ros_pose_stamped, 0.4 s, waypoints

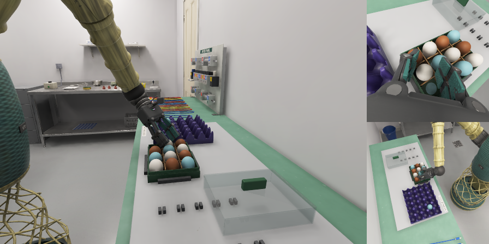R 712 -226 83, 43 -56 -71, -84 -54 -8, 50. Base. Camera 521 -870 355, 35 89 -30, 93 -36 0
pose: {position: {x: 0.7118, y: -0.2258, z: 0.0833}, orientation: {x: 0.806, y: -0.453, z: 0.351, w: 0.151}}
gripper: {position: 0.0504}
base: {forward: 0.0000, left: 0.0000, turn_left: 0.000}

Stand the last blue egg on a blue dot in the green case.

pose: {position: {x: 0.7217, y: -0.1938, z: 0.1327}, orientation: {x: 0.830, y: -0.410, z: 0.354, w: 0.136}}
